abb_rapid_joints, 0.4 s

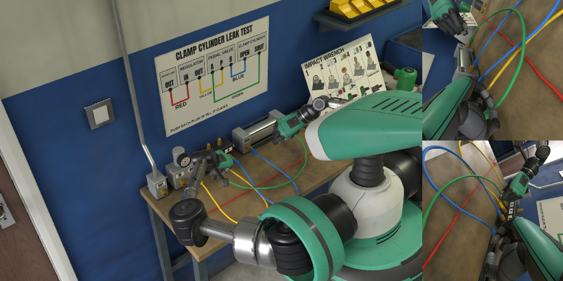R joints 63 64 -65 94 99 -45 -76, 566 -254 87, 47 -6 -88, 12 99 0, 8, tips 17 31 106, 18 64 108, 6 43 74, -10 40 66, -21 40 59. L joints 77 25 -86 70 91 -40 -58, 612 8 33, 39 2 -92, -5 100 0, 0, tips 18 -39 106, 19 -53 108, 7 -46 62, -10 -44 56, -22 -42 51. Torso joints 268. Base. Camera -373 671 1139, 66 -43 -62, -58 -81 -6
T_ROB_R: MoveAbsJ [63.0,63.9,-65.3,93.6,99.3,-45.4,-75.7], vmax, fine, tool0;
T_ROB_R: g_MoveTo 7.6;
T_ROB_R: Set_thumb [17.4,30.9,106.3];
T_ROB_R: Set_index [17.7,63.6,107.5];
T_ROB_R: Set_middle [6.5,43.4,74.0];
T_ROB_R: Set_ring [-9.8,40.5,65.8];
T_ROB_R: Set_little [-21.0,39.5,59.3];
T_ROB_L: MoveAbsJ [76.9,25.1,-86.2,69.8,90.8,-39.6,-58.1], vmax, fine, tool0;
T_ROB_L: g_MoveTo 0.0;
T_ROB_L: Set_thumb [17.8,-38.6,106.2];
T_ROB_L: Set_index [19.2,-52.6,107.6];
T_ROB_L: Set_middle [6.8,-45.7,62.3];
T_ROB_L: Set_ring [-10.2,-43.6,55.6];
T_ROB_L: Set_little [-21.9,-41.8,50.6];
Set_torso [267.8];
Set_base [0.0,0.0,0.0];

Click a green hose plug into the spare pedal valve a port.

T_ROB_R: MoveAbsJ [63.0,63.7,-65.3,93.3,99.4,-45.5,-75.9], vmax, fine, tool0;
T_ROB_R: g_MoveTo 7.9;
T_ROB_R: Set_thumb [17.5,30.3,106.1];
T_ROB_R: Set_index [18.0,63.8,107.3];
T_ROB_R: Set_middle [6.5,42.8,73.7];
T_ROB_R: Set_ring [-9.9,40.7,65.6];
T_ROB_R: Set_little [-20.7,39.5,59.4];
T_ROB_L: MoveAbsJ [76.5,24.8,-85.8,69.2,90.7,-39.8,-58.6], vmax, fine, tool0;
T_ROB_L: Set_thumb [21.8,-64.0,87.6];
T_ROB_L: Set_index [24.4,-29.9,89.0];
T_ROB_L: Set_middle [6.8,-45.7,61.6];
T_ROB_L: Set_ring [-10.4,-43.7,55.5];
T_ROB_L: Set_little [-21.4,-41.7,50.7];
Set_base [0.5,0.0,0.0];
